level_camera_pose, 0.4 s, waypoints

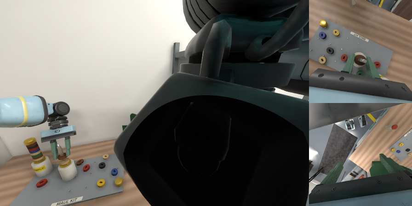R 56 150 88, 0 100 0, -93 0 36, 110. L -419 380 358, 22 86 -45, -90 0 -44, 33. Base. Camera 523, 0 34 94, 100 0 0
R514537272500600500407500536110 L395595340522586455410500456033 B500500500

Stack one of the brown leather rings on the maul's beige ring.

L395600340523586455410501456045
